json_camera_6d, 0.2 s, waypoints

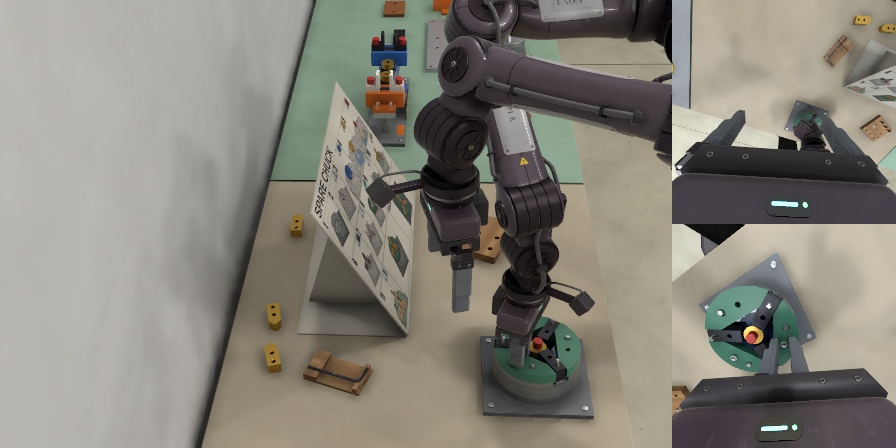R 284 200 1475, 5 79 61, -48 56 -68, 15. L 143 60 1214, 6 79 61, -16 -59 79, 110. Base. Camera 1161, -5 -79 -61
{"right": {"position": [0.284, 0.200, 1.475], "rotation": [0.874, 0.258, -0.411, -0.482, 0.557, -0.677], "gripper": 0.015}, "left": {"position": [0.143, 0.060, 1.214], "rotation": [-0.985, 0.144, -0.097, -0.165, -0.593, 0.788], "gripper": 0.110}, "base": [0.000, 0.000, 0.000]}

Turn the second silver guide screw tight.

{"right": {"position": [0.284, 0.200, 1.475], "rotation": [0.873, 0.259, -0.413, -0.484, 0.556, -0.676], "gripper": 0.000}, "left": {"position": [0.142, 0.061, 1.214], "rotation": [-0.985, 0.143, -0.098, -0.165, -0.592, 0.789], "gripper": 0.110}, "base": [0.000, 0.000, 0.000]}
